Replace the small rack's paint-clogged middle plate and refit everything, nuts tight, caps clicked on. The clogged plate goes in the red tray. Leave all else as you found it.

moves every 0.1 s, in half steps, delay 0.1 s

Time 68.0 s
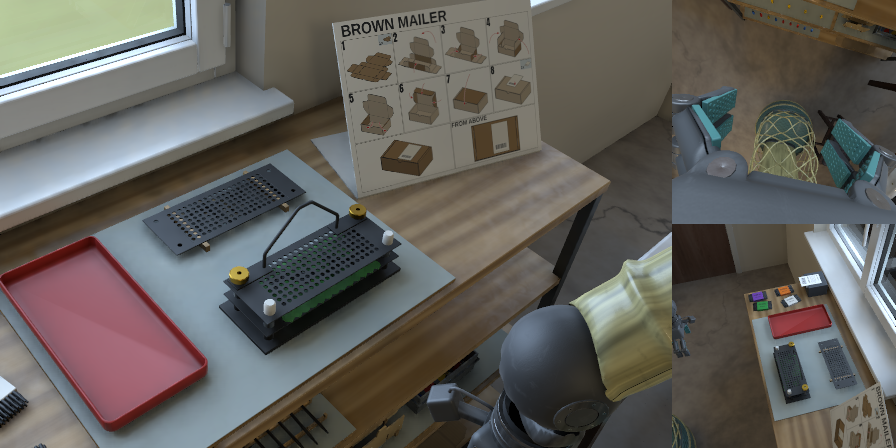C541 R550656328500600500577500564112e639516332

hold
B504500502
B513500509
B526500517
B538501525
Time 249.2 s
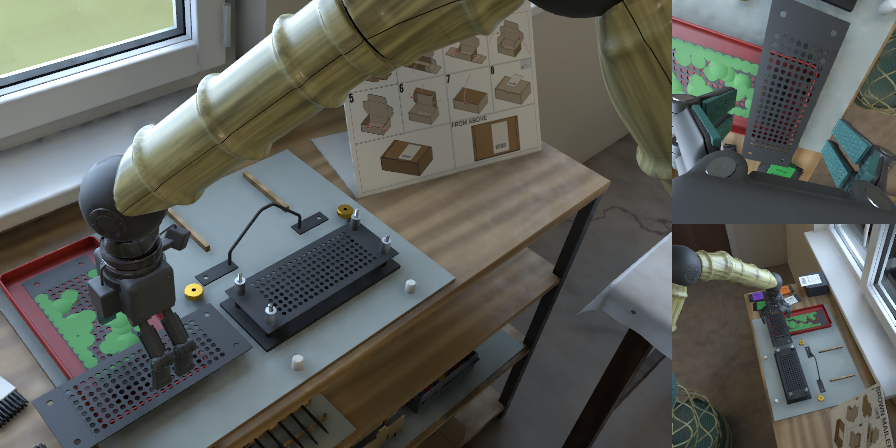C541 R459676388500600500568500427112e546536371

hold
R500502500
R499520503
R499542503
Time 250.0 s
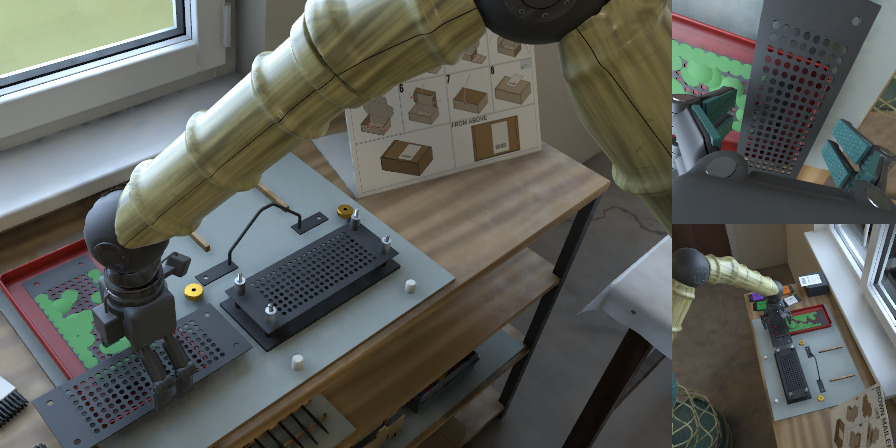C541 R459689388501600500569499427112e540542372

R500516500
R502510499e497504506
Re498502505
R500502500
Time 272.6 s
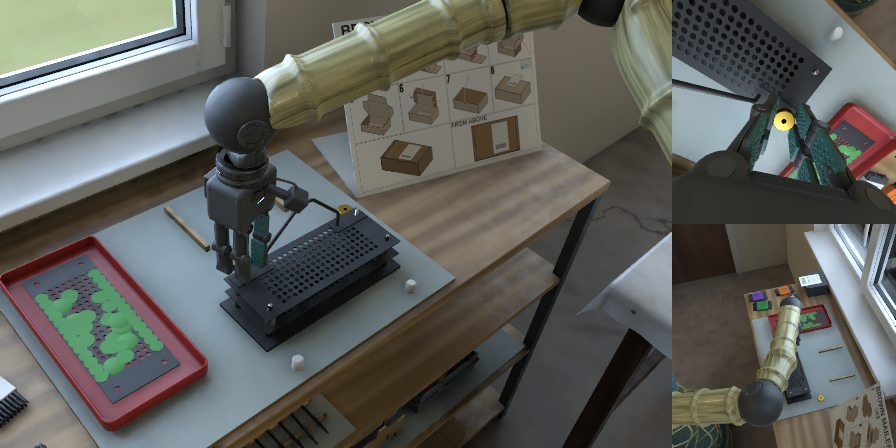C541 R484672424500600500451500413025e593578462

R498502496
R498506496
R499508498
R499508498
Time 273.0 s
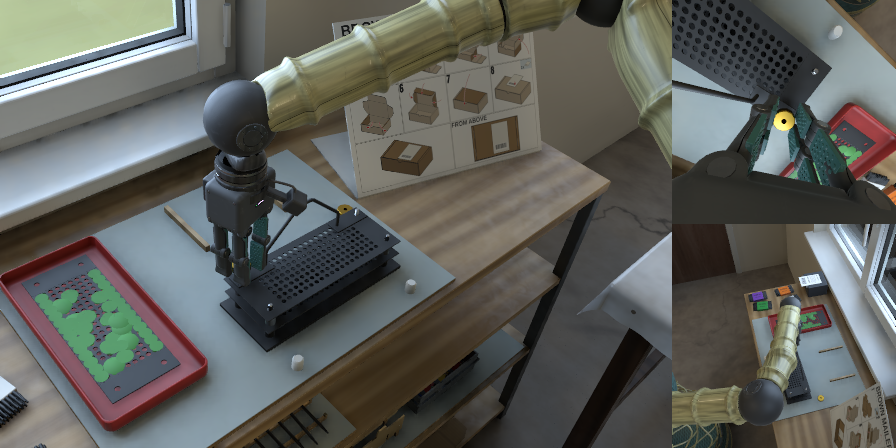C541 R484674424500600500450500413025e593578462

R500508500
R500508500
R500508500
R500508500
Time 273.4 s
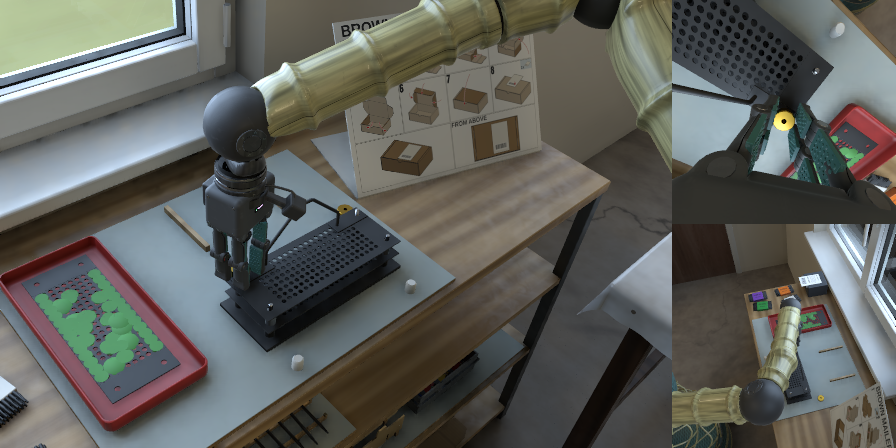C541 R484675424500600500450500413025e592579462

hold
hold
R500504500500544500500e497492495
R500504500500588500500
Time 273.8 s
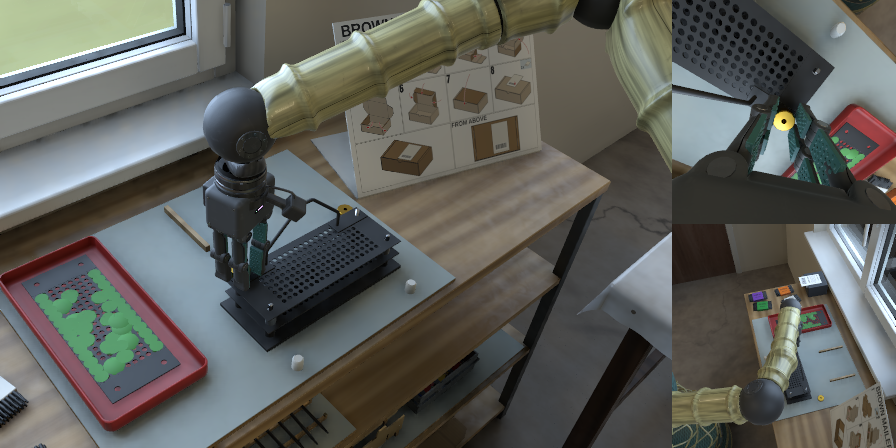C541 R484676424500600500447500415025e592579462

R500504500502604499500e493472483
R500504500502606499500
R500504500500606500500e491468480
R502504499500606500500
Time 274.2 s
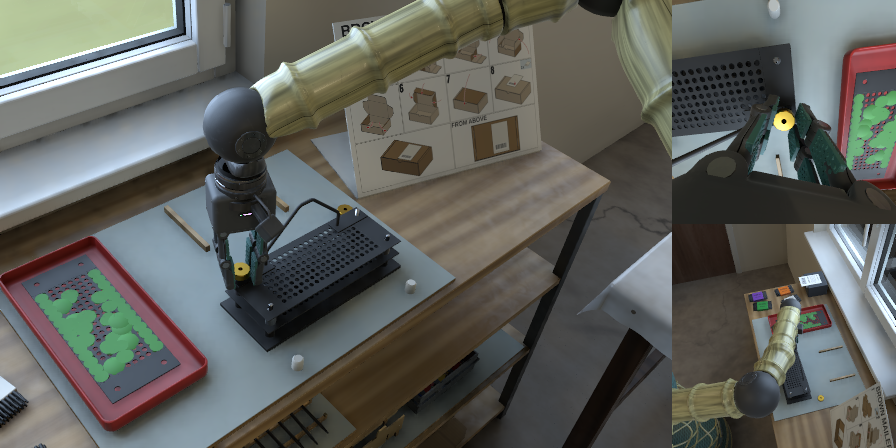C541 R484676424500600500403500477025e591573459

R502504499502606499500e489466476
R502504499502606499500
R502504499500606500500
R502504499500610500500e485460467
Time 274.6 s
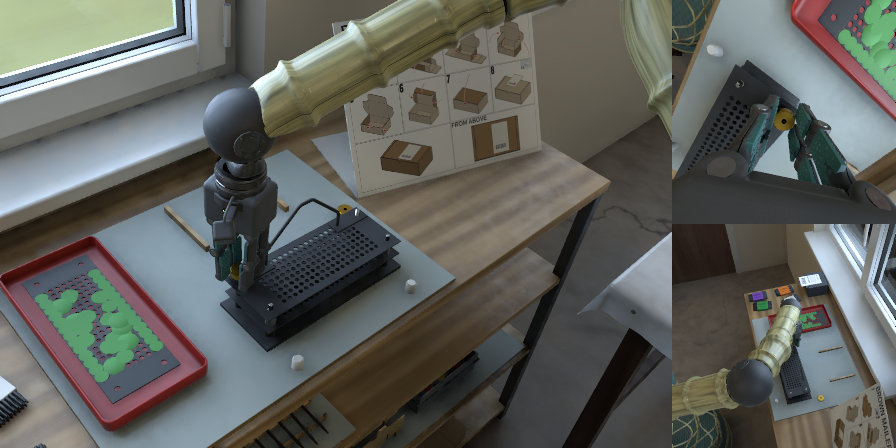C541 R484676424500600500415500553024e589566454

R502506499502612499500
R502506499501610497500e481458460
R502506499499610498500
R502506499500610500500e478456451
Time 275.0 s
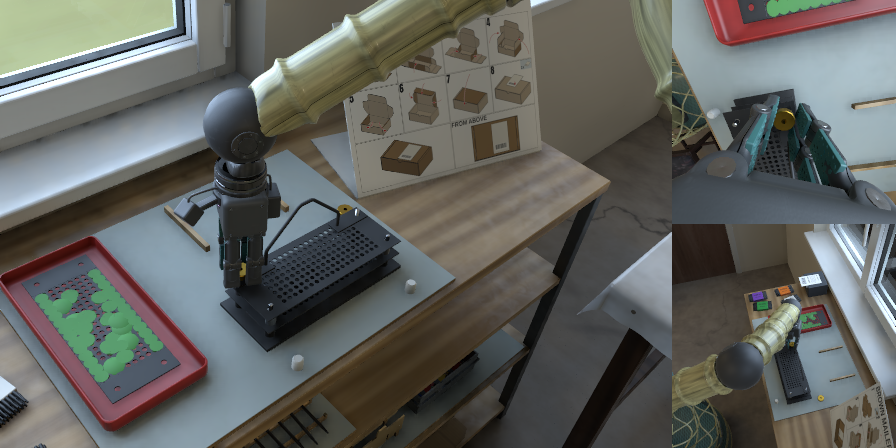C541 R484676424500600500482500598024e586556446

R502506499502612499500
R502506499501612497500e473456442
R502506499499610498500
R502506499500612500500e468458433
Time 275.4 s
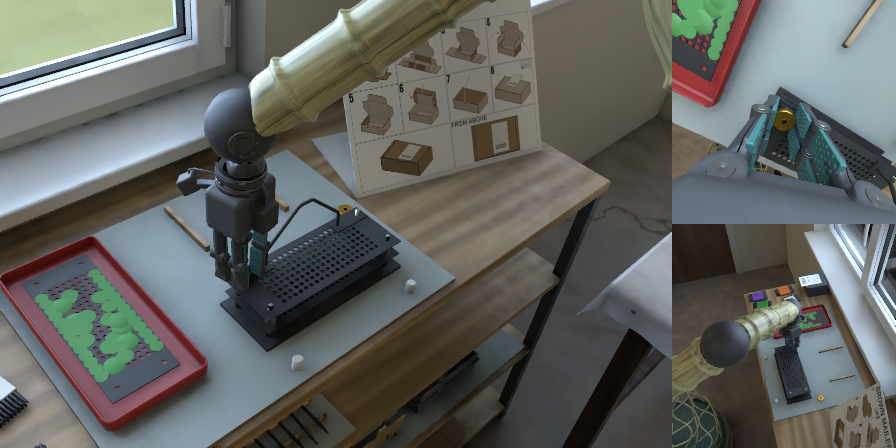C541 R484676424500600500561501579024e581546434

R502506499502612499500
R502506499501610497500e462462425
R502506499501610497500
R502506499501610497500e459472420
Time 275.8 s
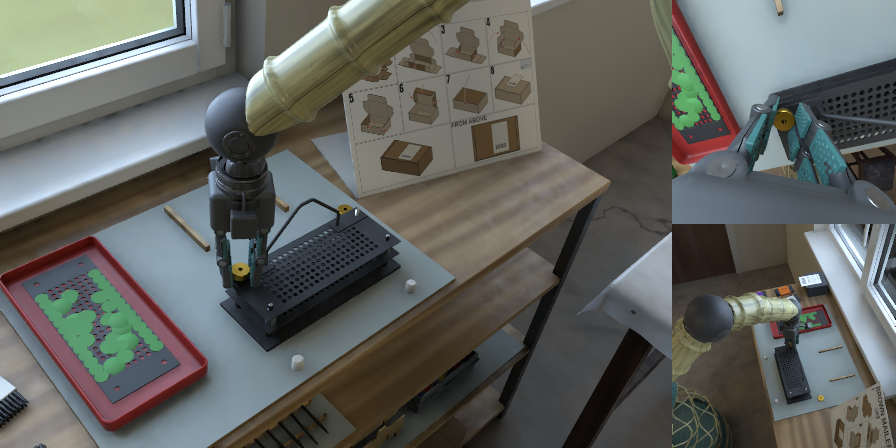C541 R484676424499600500600501508024e575538420

R502506499501612497500
R502506499501610497500e458482418
R502506499501582497500
R502506499501538497500
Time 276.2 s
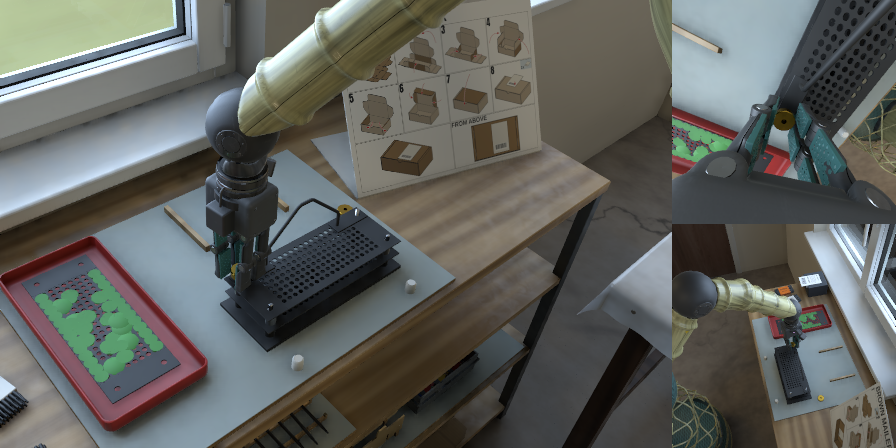C541 R484676424499600500575500434024e567532403

hold
hold
R500500500500500500500
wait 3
R500502500500452500511
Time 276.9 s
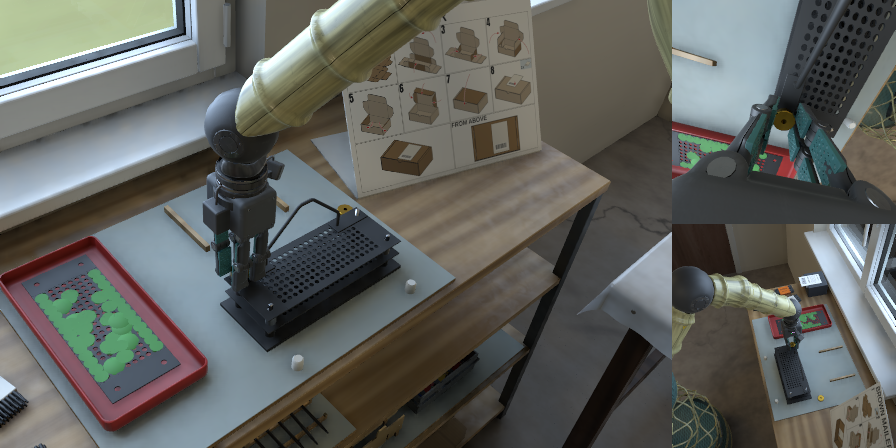C541 R484676424500600500568500427024e565531399

R502504499500406500500e530518568
R503504501500392500500
R502502499500390500500e536528583
R499500498500390500500
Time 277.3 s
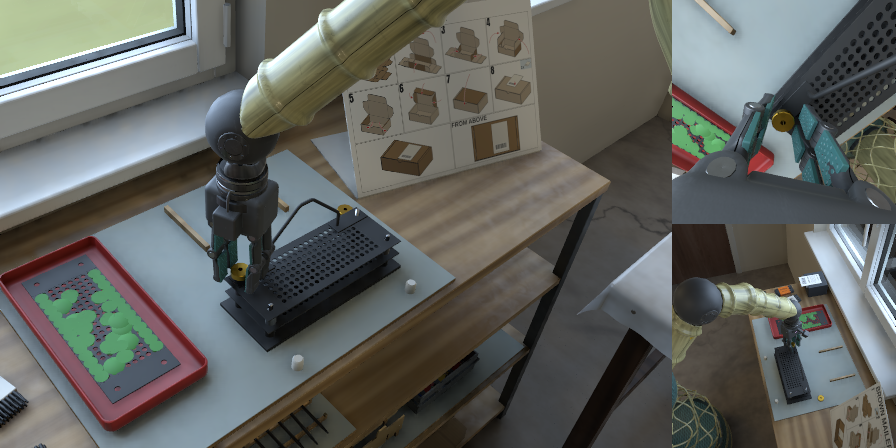C541 R485677424500600500596500474036e570534410

R500500500500390500500e534536579
R500502500500390500500
R500500500500392500500e532544571
R499500498500392500500
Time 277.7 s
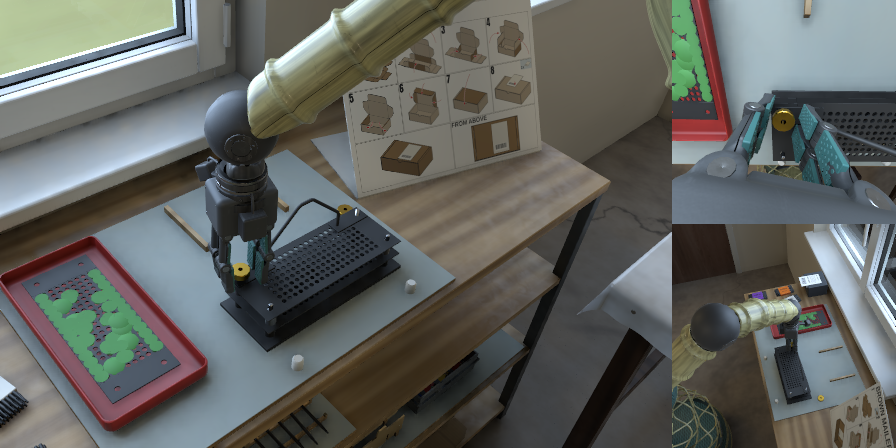C541 R484677424500600500584500555036e577541427

R500500500500390500500e527548563
R500500500500390500500
R500500500499392498500e522548554
R499500498499392498500
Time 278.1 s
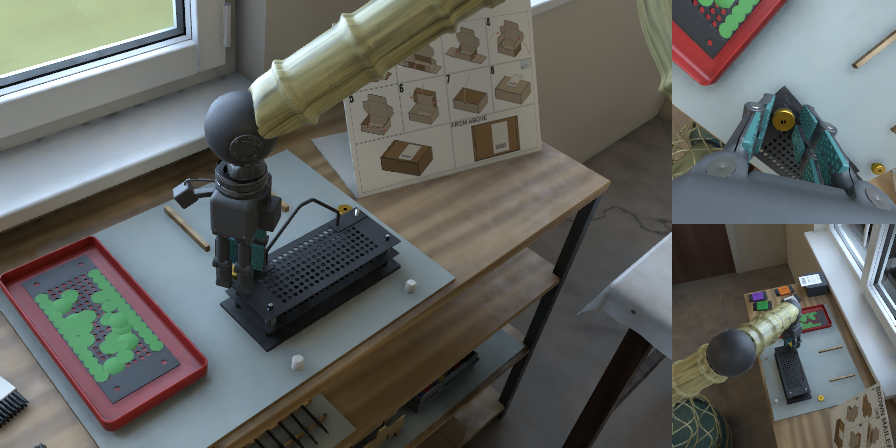C541 R484677424500600500516500599036e583551440

R499502498500390500500e518546545
R499500498500390500500
R500500500498390501500e516544537
R500500500498392501500e515544535
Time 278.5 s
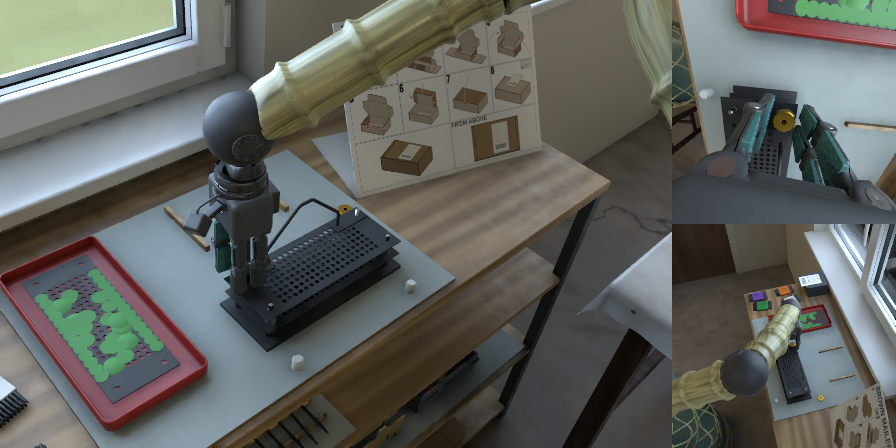C541 R484677424500600501438500578036e587561450

R500500500500394500500
R499500498500396500500e509538525
R501500497500396500500
R500500500500396500500e508536523
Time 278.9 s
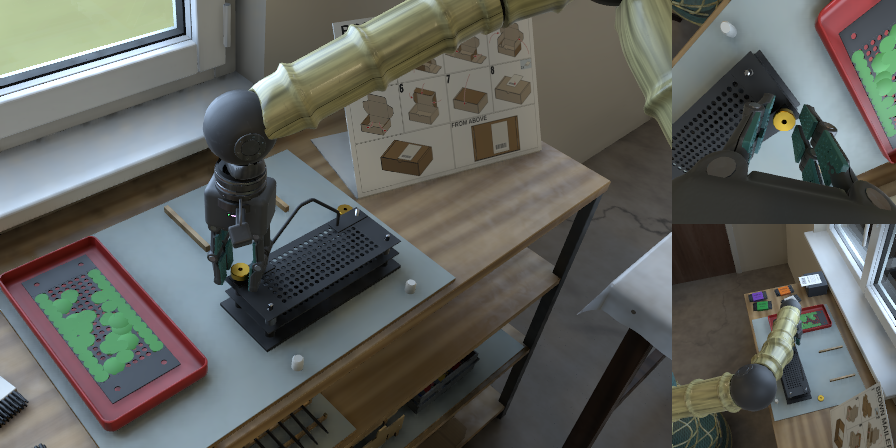C541 R484676424500600500400500509036e590570457

R500500500499396498500
R499500498499396498500e505534518
R499500498500396500500
R500500500498422501500
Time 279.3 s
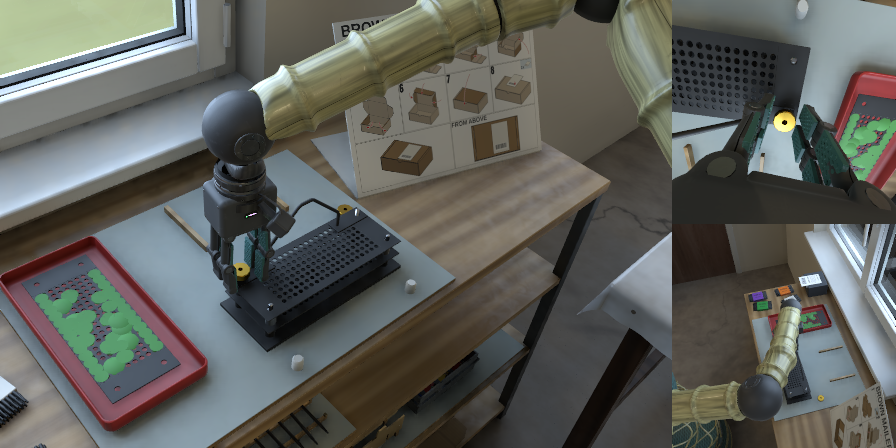C541 R484676424500600500424500435036e591577461

R500500500500466500500
hold
R499498498500500500500
hold
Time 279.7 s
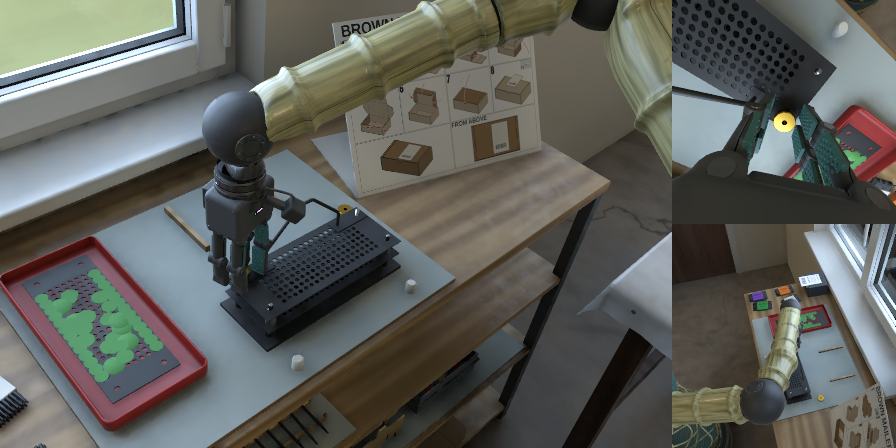C541 R484677424500600500450500413036e591580462

R500500500500500500478
R499500498500528500500e500498500
R499500498500572500500
R502498499500598500500e497472486
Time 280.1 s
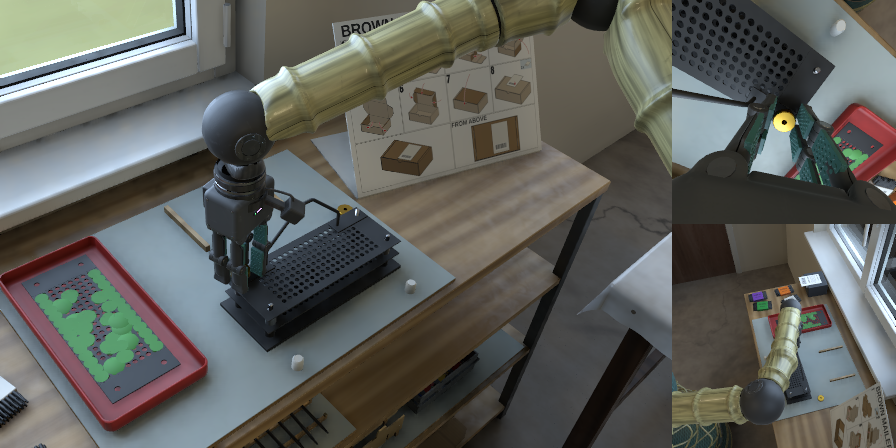C541 R484677424500600500444500417025e591580462

R502498499502604499500e496472484
R502498499502604499500
R502498499502604499500e494466481
R502498499502604499500
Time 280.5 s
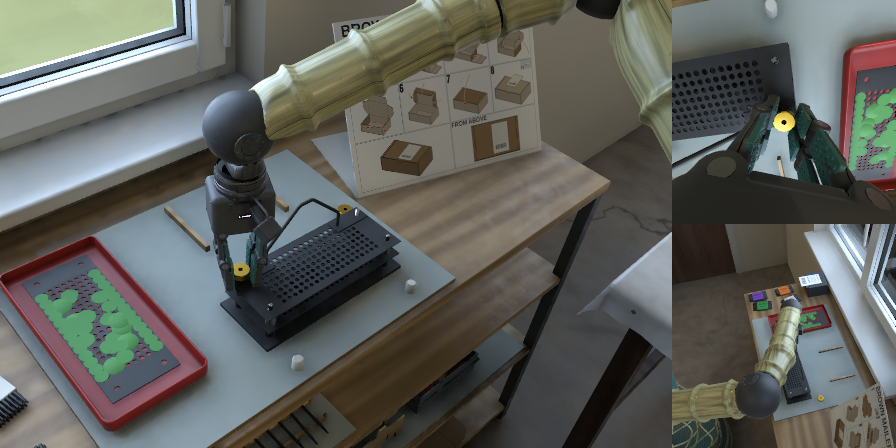C541 R484677424500600500402500479024e590573458

R502498499502604499500e490462473
R502498499502606499500
R502498499502608499500e487458468
R502498499502610499500
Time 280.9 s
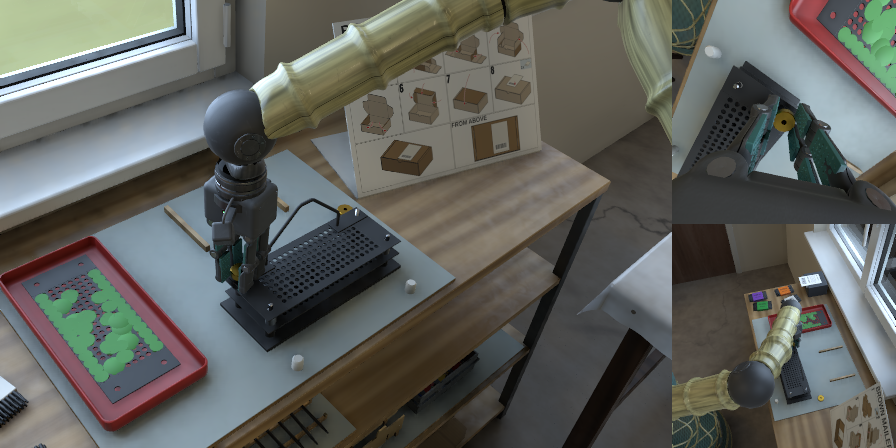C541 R484677424500600499417500555024e589566453

R502498499502610499500e483456461
R502498499502610499500
R502498499502610499500e480454454
R502498499501610497500
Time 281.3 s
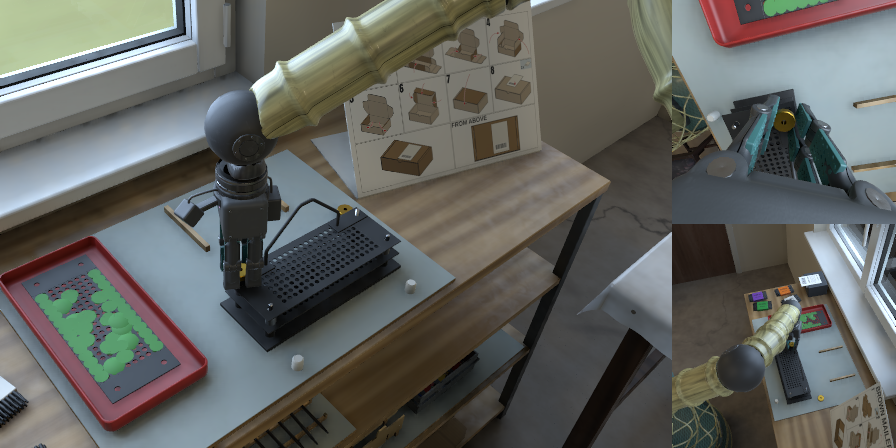C541 R484677424499600500485500599024e586556445

R502498499501610497500
R502498499502610499500e474452439
R502498499502610499500
R502498499501608497500
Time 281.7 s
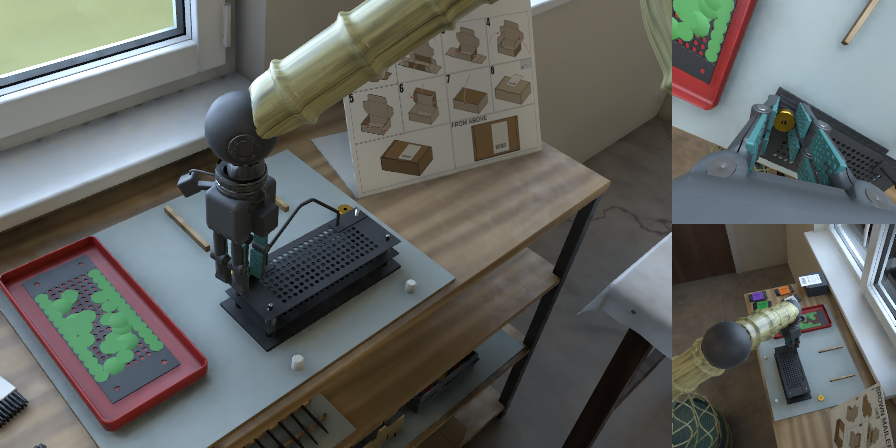C541 R484677424499600500563501577024e581546434

R502498499501610497500e468460429
R502498499502610499500
R502498499502610499500
R502498499502610499500e464470422
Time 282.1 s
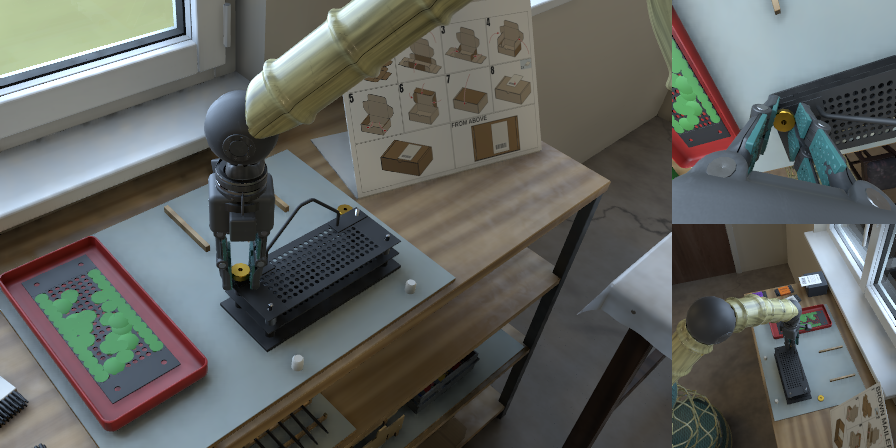C541 R484677424500600500600500505024e574537419

R502498499501610497500
R502498499499596498500
R502498499502554499500
hold
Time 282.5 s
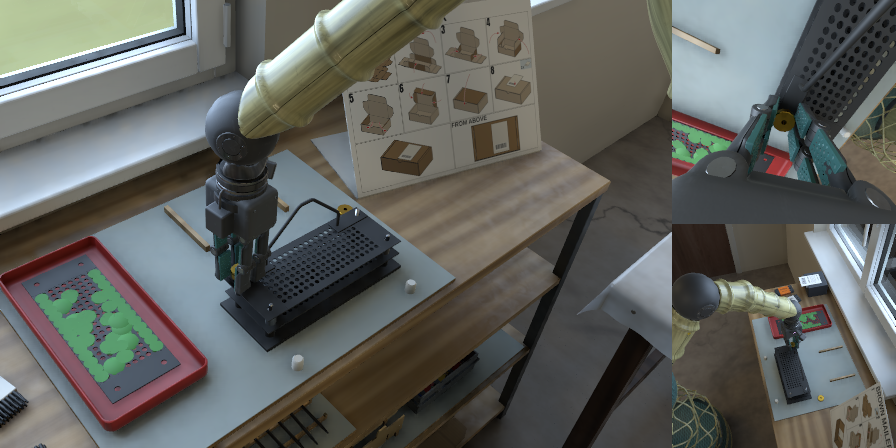C541 R484677424499600499574500432024e566532403

hold
R500500500500500500500
hold
hold
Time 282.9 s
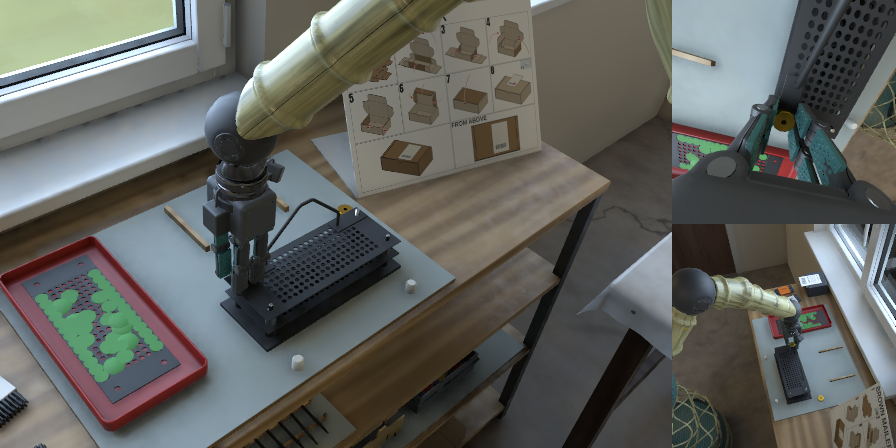C541 R484677424500600500568500427024e565532400

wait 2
R502498499499452498511
R502498499499406498500e533516569
R502498499500390500500
R500500500500390500500e539528581
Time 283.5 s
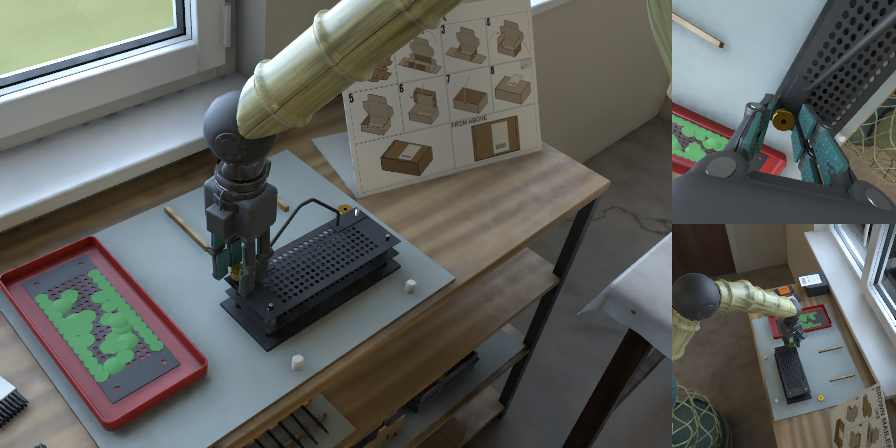C541 R484677424500600500589500454036e568533407

R499500498500390500500
R500500500500390500500e536538578
R501500502500390500500
R500500500500392500500
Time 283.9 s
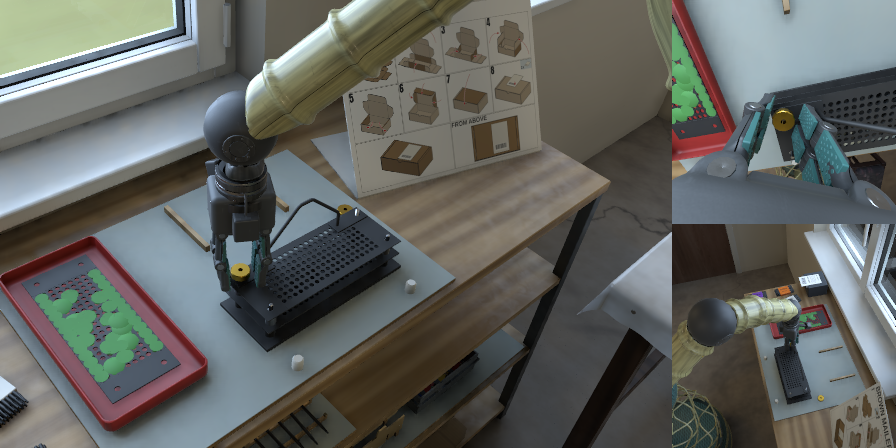C541 R484677424500600500593500536035e576540424

R499500498500390500500e527546567
R499500498499390498500
R500502500499392498500e524550557
R500502500498392501500
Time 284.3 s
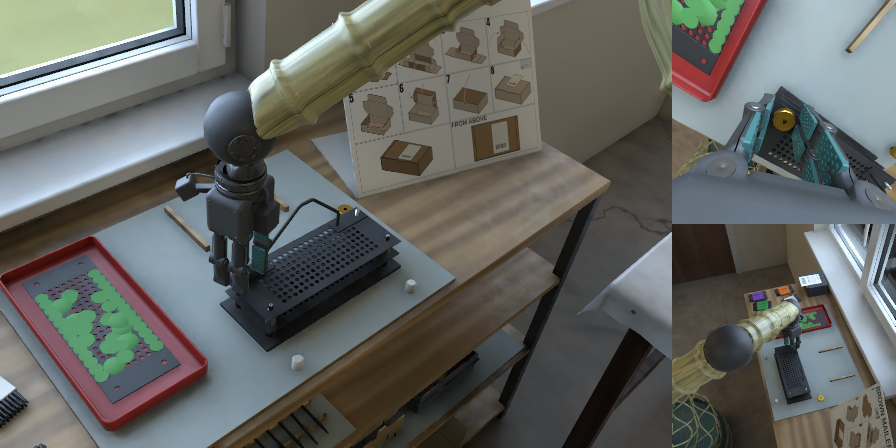C541 R484676424500600500536500593035e582550438

R499500498498390501500
R499498498500390500500e517544543
R499500498500390500500
R500500500500390500500e513544536
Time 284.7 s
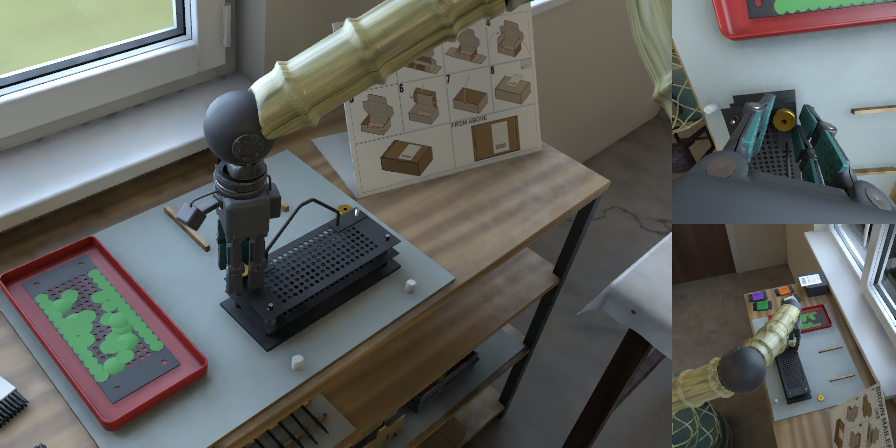C541 R484677424500600500455500590035e587560449

R502500499500392500500
R501500497499396498500e511540528
R499500498499396498500
R498502501500396500500e508538523
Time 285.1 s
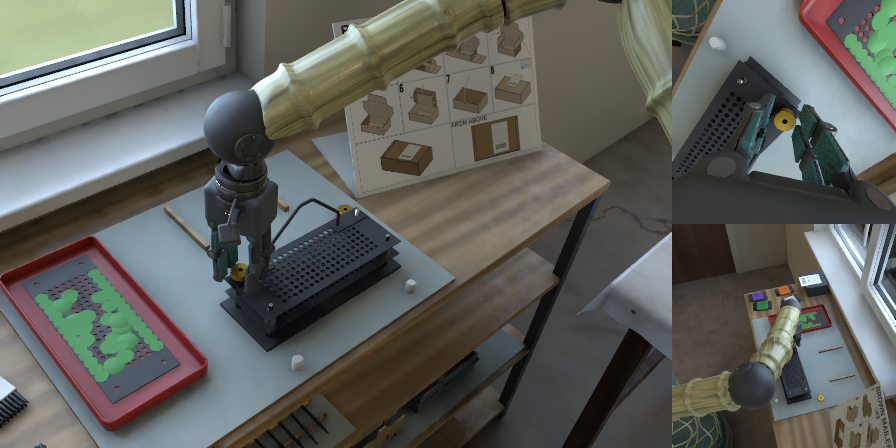C541 R484676424500600500404500529035e589569456

R499500498498396501500
R501500497498396501500
R500500500500396500500e505532518
R499500498500396500500
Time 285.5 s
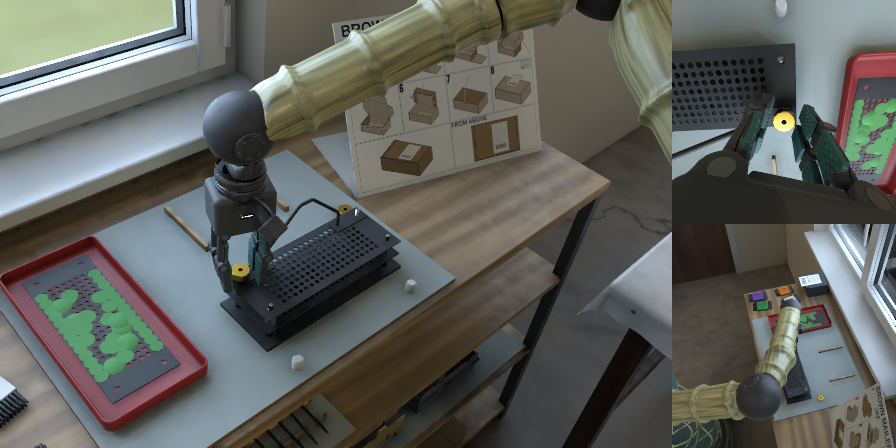C541 R484677424500600500412500452035e591576460

R499500498499422498500
R500500500500466500500
hold
R500500500500500500500
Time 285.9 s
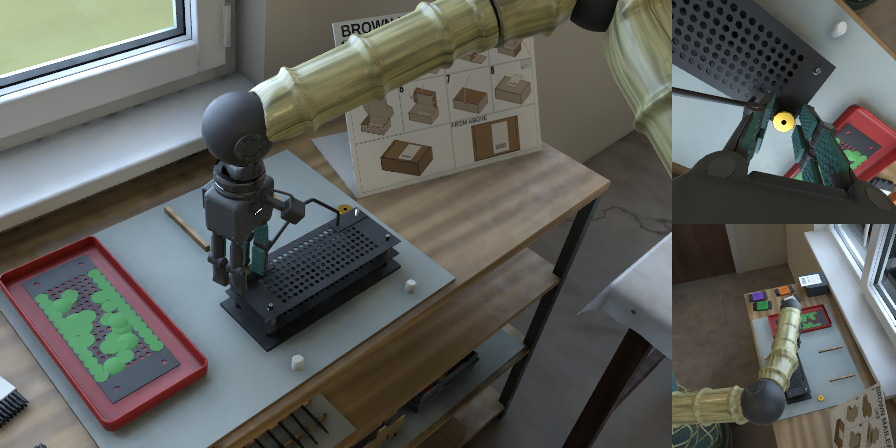C541 R484677424500600500450500413035e591580462

hold
R499500498500500500479
R501498497500528500500e500498500
R502498499500570500500
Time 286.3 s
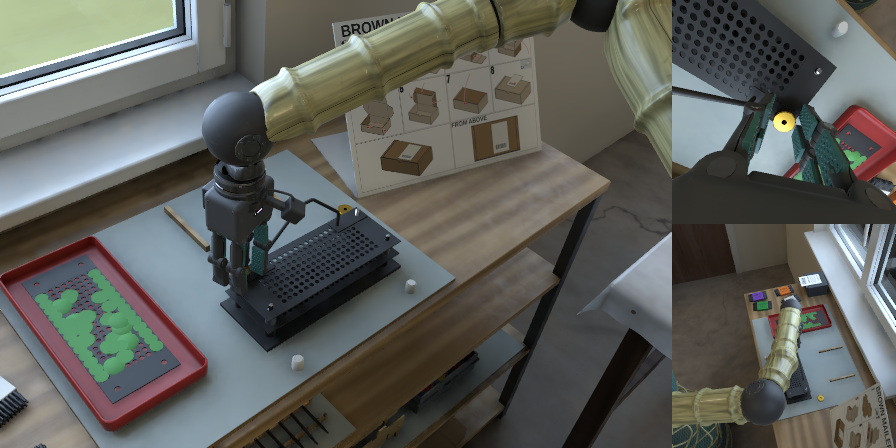C541 R484677424500600500451500413034e591580462

R500498500500596500500e495476487
R500498500502604499500
R500498500502606499500e495468482
R500498500502606499500
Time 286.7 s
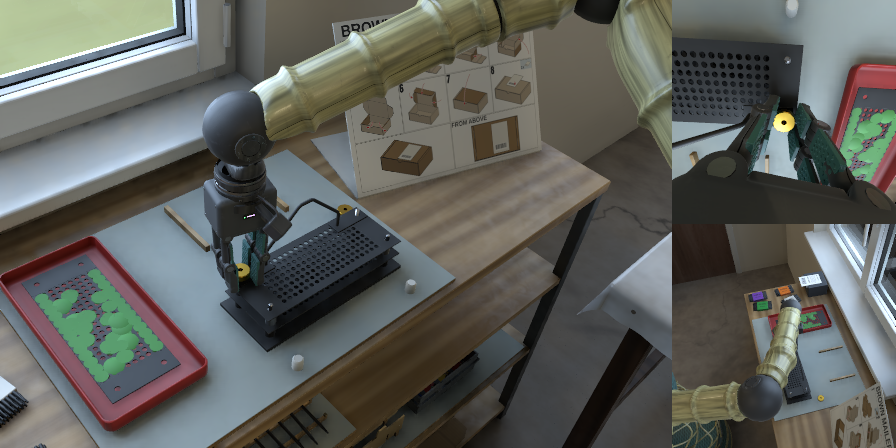C541 R484677424500600500408500460024e591576460

R500498500502606499500e493466479
R500498500502604499500
R500498500502604499500e489460472
R502498499502608499500
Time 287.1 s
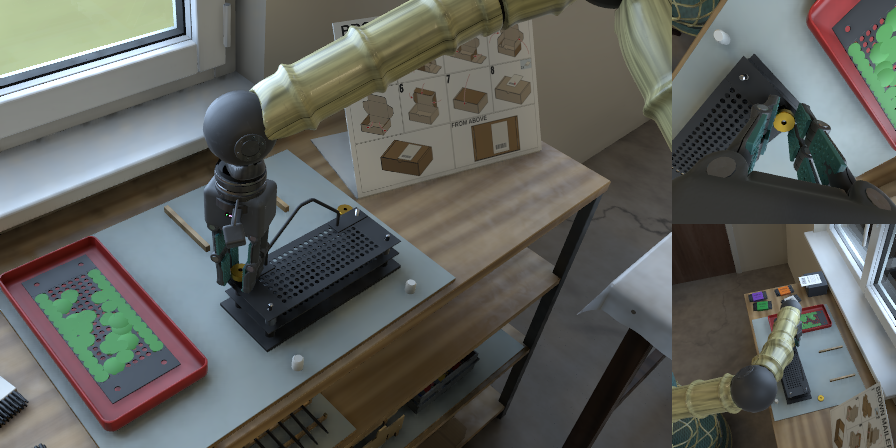C541 R484677424500600499407500537024e589569455

R502498499502610499500e486458466
R502498499502610499500
R502498499502610499500e482454458
R500498500502610499500
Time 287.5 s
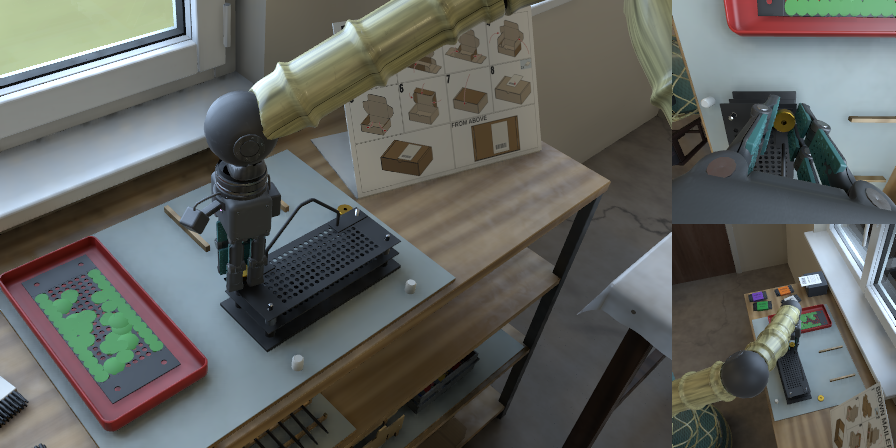C541 R484677424499600500465500594024e587559448

R500498500501610497500e478454451
R500498500501610497500
R502498499502610499500e475454441
R502498499502610499500
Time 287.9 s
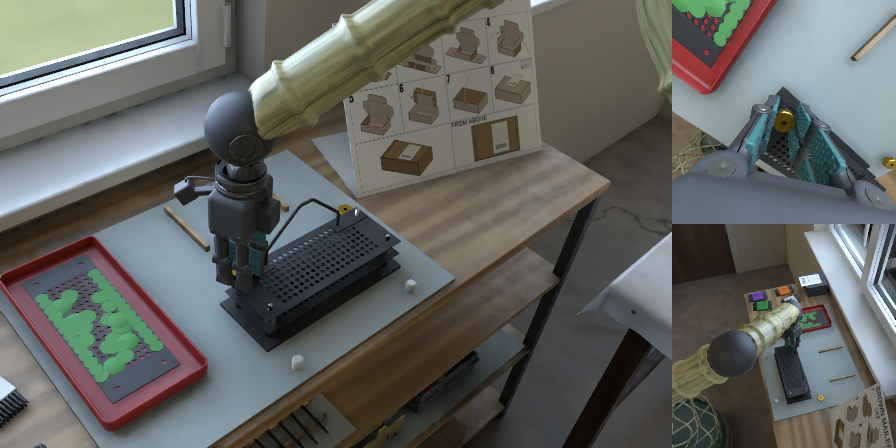C541 R484677424500600499546501589024e582549438

R502498499502610499500
R502498499502610499500e466458430
R502498499501608497500
R502498499501610497500
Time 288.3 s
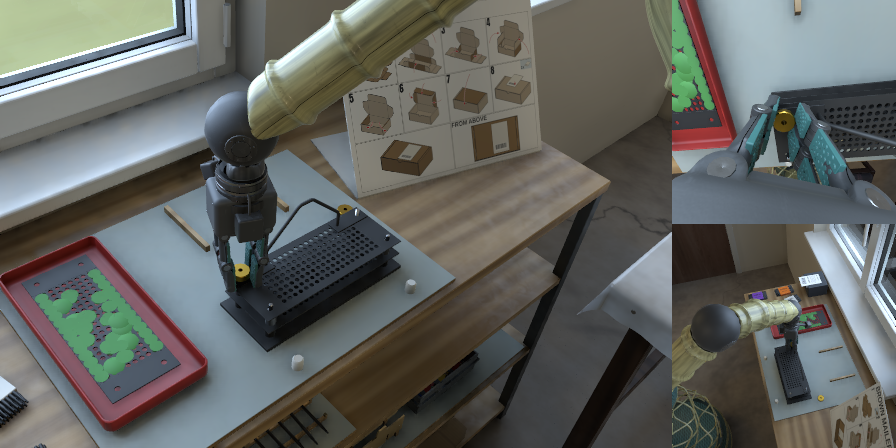C541 R484677424499600500597501526024e576540424

R501498497501610497500e463470420
R501498497501610497500
R502498499501596497500
R500498500501554497500
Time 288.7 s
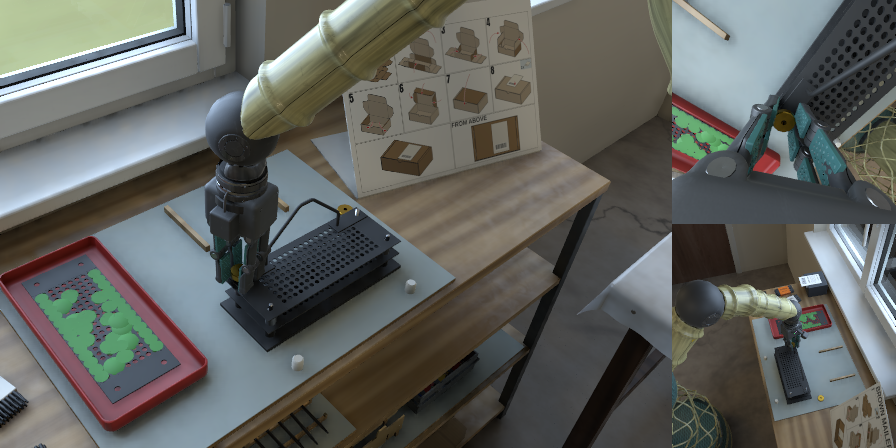C541 R484677424499600500584500446024e568534407

hold
R500498500500502500500
R500498500500500500500
hold
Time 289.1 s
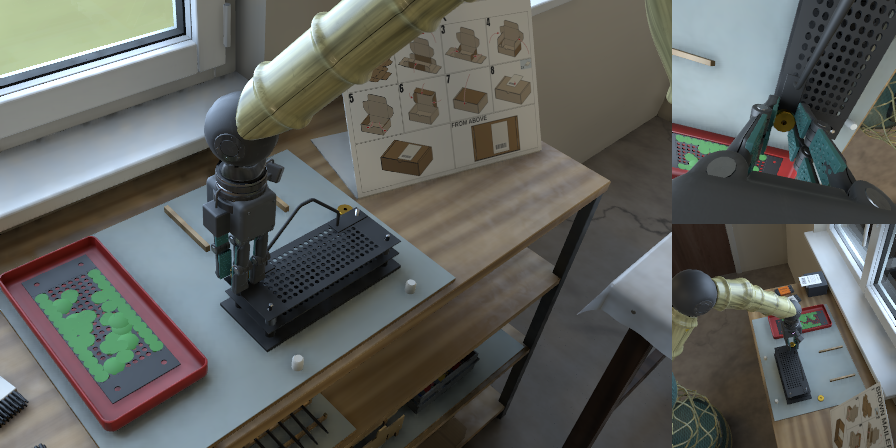C541 R484677424500600500568500427024e565532401

R502498499500484500511e507502517
R502498499500444500500
R500498500500408500500e534520570
R500500500500392500500
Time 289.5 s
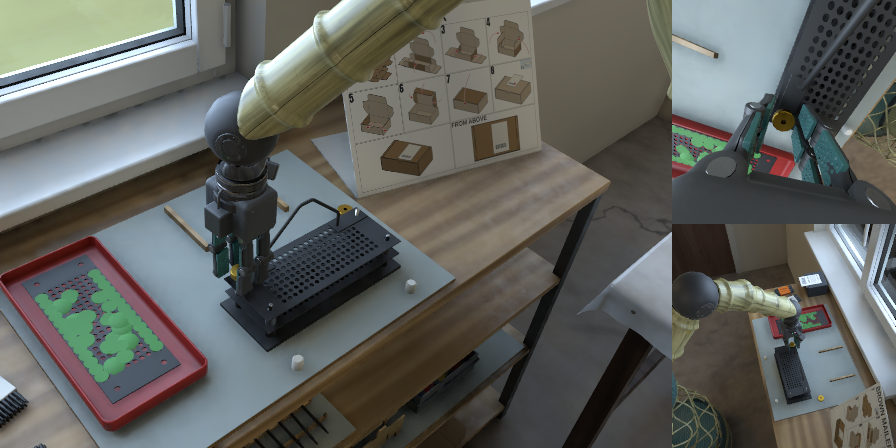C541 R484677424500600500581500441035e567533405

R500500500500390500500e537532580
R501500497500390500500
R500500500500390500500e532540576
R500500500500392500500
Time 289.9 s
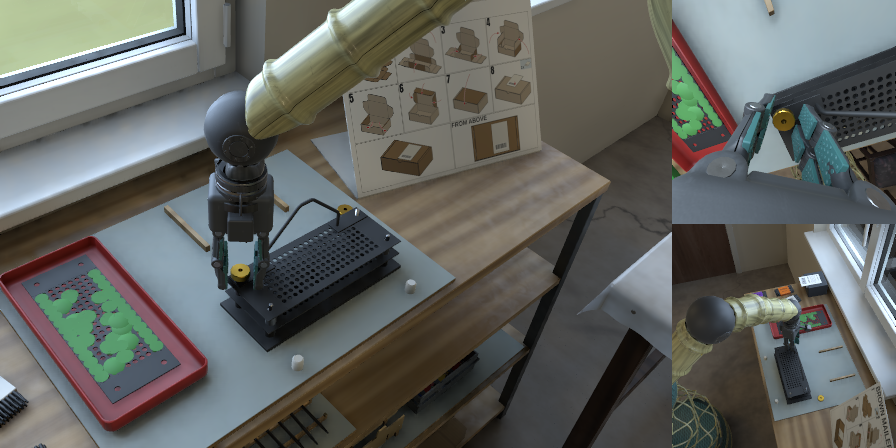C541 R484677424500600500598500520035e575539422

R500502500500392500500e527546567
R499500498500390500500
R500500500499390498500e524550560
R500500500499390498500
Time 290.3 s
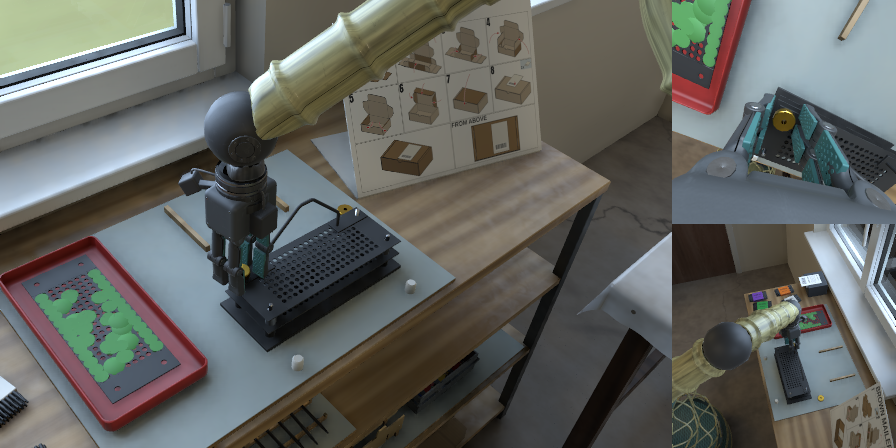C541 R484677424500600500551500586035e582549437

R500500500500392500500e521548550
R499500498500392500500
R502500499500390500500e518546541
R500500500498390501500
